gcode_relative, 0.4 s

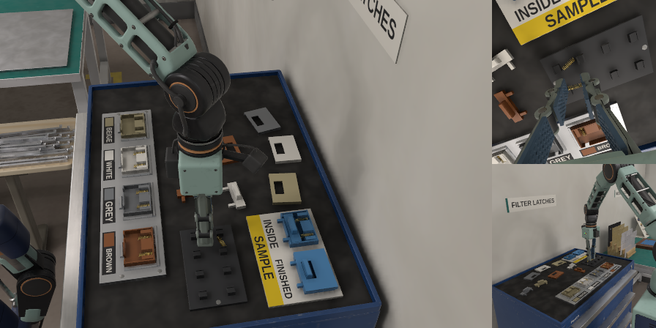R 511 -256 47, 1 0 -100, -14 -99 0, 23. Camera 454 -837 716, 15 73 -67, 98 -18 2

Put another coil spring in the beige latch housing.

G91 G1 X-20.2 Y66.4 Z6.4 A0.7 B-2.4 C-15.6 S20.5
